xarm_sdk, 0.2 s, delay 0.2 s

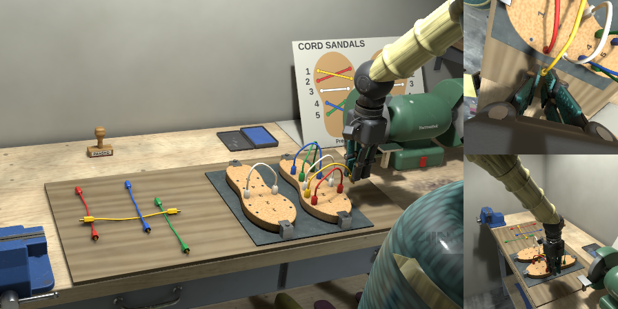R 655 -501 936, 2 -4 -100, 99 -13 2, 13. Camera -191 627 1652, 67 -58 -46, -62 -78 8
arm.set_servo_cartesian([655.0, -501.4, 935.7, 178.6, 2.1, 82.8])
arm.set_gripper_position(98)

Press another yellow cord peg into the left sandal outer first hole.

arm.set_servo_cartesian([633.3, -474.7, 940.7, 179.2, -18.3, 75.2])
arm.set_gripper_position(0)
